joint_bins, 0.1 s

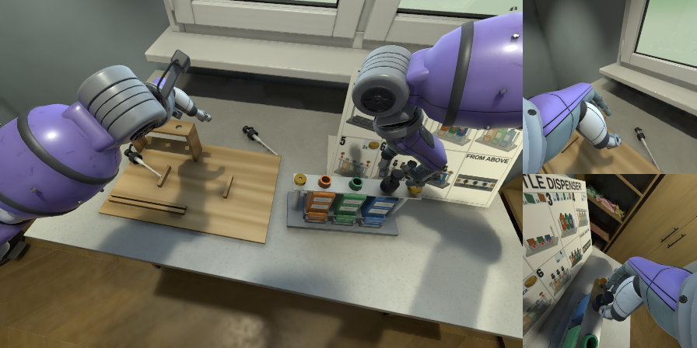R joints 121 41 -115 108 82 -106 169, 435 -249 187, 0 0 -100, -22 -98 0, 33, tips 15 23 125, 24 71 125, 6 71 125, -10 42 57. L joints 58 43 -39 126 17 -87 108, 541 157 245, 44 -45 -78, -71 -70 0, 26, tips 15 -18 125, 15 -75 125, 6 -43 74, -10 -40 66. Torso joints 457. Base. Head 3 54. Camera 148 4 573, 58 3 -81, 5 -100 0

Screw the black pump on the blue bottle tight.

135 135 122 145 109 135 102 101 128 128 128 128 128 128 128 128 128 128 127 129 128 128 128 128 128 128 128 71 128 128 128 128 128 128 128 128 128 128 128 128 128 128 128 128 128 128
